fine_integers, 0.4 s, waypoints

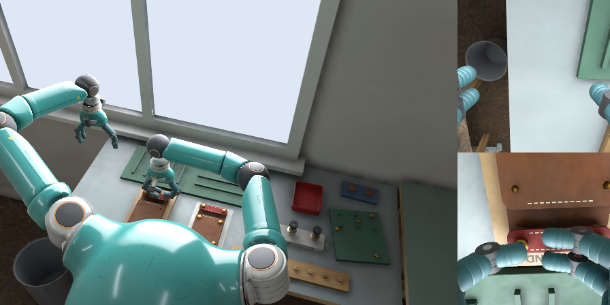R 432 143 38, -1 0 -100, 0 100 0, 11, tips 0 -14 127, 12 15 131, -12 14 131. L 526 405 131, 0 1 -100, -1 -100 -1, 106, tips 0 62 145, 12 -61 147, -12 -61 147. Base. Camera -392 -209 1158, 69 12 -71, 23 -97 7
43171,14273,3818,-5,-31363,52,1135,0,-1411,12724,1151,1476,13063,-1152,1394,13053,52649,40488,13068,-31309,148,-73,10558,0,6207,14501,1151,-6068,14661,-1152,-6054,14659,0,0,0

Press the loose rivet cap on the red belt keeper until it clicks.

43162,14277,2785,-5,-31344,45,1398,0,-1698,13108,1152,1456,13060,-1151,1411,13052,52687,40503,13036,-31310,149,-64,10622,0,6197,14506,1151,-6104,14654,-1151,-6090,14652,1,-5,0
